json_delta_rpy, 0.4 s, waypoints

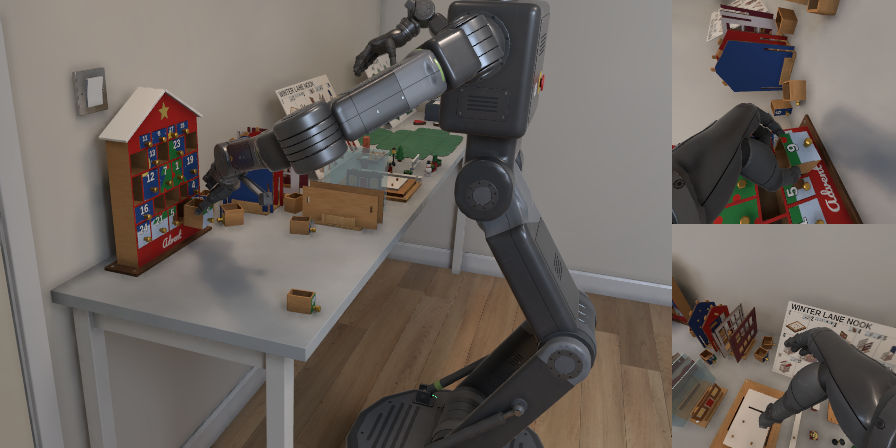R 382 -461 337, 0 50 -86, 100 0 0, 96, tips 15 -12 123, 21 106 124, 4 106 125, -13 107 122, -28 104 102. L 569 187 98, 68 6 -73, -8 100 0, 30, tips 15 -16 124, 14 -77 125, 6 -45 63, -11 -43 56, -22 -42 51. Base. Camera -179 1388 587, 32 -88 -35, -94 -35 3

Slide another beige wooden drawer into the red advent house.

{"right": {"position": {"x": 0.1, "y": 0.0, "z": 0.1}}, "left": {"position": {"x": 9.5, "y": 0.8, "z": -2.4}, "rotation": {"roll": 0.1, "pitch": 0.1, "yaw": -0.5}, "grip": 0.15, "thumb": {"thumb_x": 1.9, "thumb_y": -26.4, "thumb_z": -6.1}, "index": {"index_x": 4.2, "index_y": 25.9, "index_z": -6.9}, "middle": {"middle_x": 0.0, "middle_y": 0.0, "middle_z": -0.1}, "ring": {"ring_x": -0.2, "ring_y": -0.3, "ring_z": -0.3}, "little": {"little_x": 0.4, "little_y": 0.0, "little_z": 0.0}}, "base": {"forward": 0.1, "left": 0.0, "turn_left": 0.0}}
